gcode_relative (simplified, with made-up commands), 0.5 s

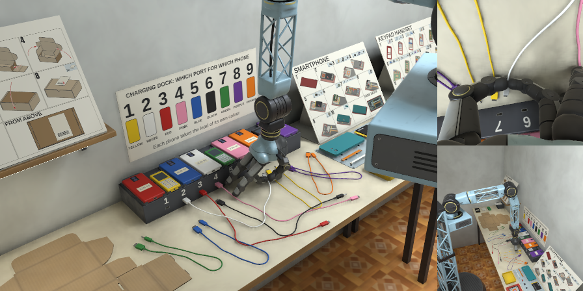R 614 -252 8, 12 -2 -99, 57 82 5, 0, tips 0 -15 157, 30 120 161, 0 5 159, -30 120 161. Base. Camera 17 808 822, 52 -71 -48, -83 -55 -8

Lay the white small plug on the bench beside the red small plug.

G91 G1 X-0.6 Y-0.2 Z27.8
M100 (thumb) 0.0 -3.5 3.0
M100 (index) 0.0 -11.7 7.7
M100 (middle) 0.0 6.5 6.0
M100 (ring) 0.0 -11.9 7.9
